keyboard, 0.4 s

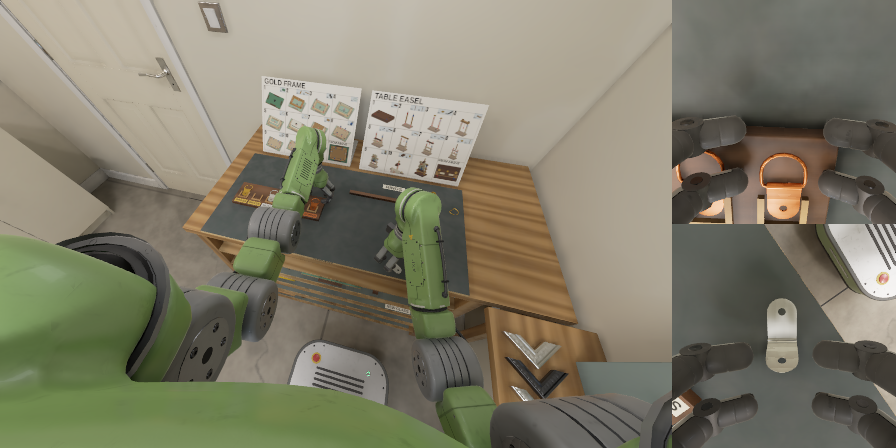R 178 637 301, 0 100 0, -77 0 -64, 34, tips 18 -25 131, 18 25 130, -18 25 130, -18 -25 131. L -75 665 568, 0 100 0, 97 0 -23, 44, tips 18 30 131, 18 -30 131, -18 -30 131, -18 30 131. Base. Camera 1511, 0 83 56, 100 0 0

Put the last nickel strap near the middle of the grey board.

R> d1 f35 e1 x7 thumb 0 1 0 index 0 -2 -1 middle 0 -2 -1 ring 0 2 -1
